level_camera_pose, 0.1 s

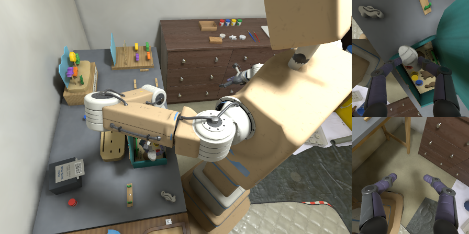R 349 799 871, -45 77 46, 72 0 70, 60, tips 0 -39 146, 0 38 147. L -53 806 405, -6 98 -17, -96 -1 27, 31, tips 0 23 146, 0 -25 146. Base. Camera 926, 5 80 60, 100 -7 0
R587700468455577546572500570060t500500500i500500500 L487702351494598483404499527031t500500500i500500500 B500500500

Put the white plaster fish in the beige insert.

L483707357492599485408499539016t500488496i500516495
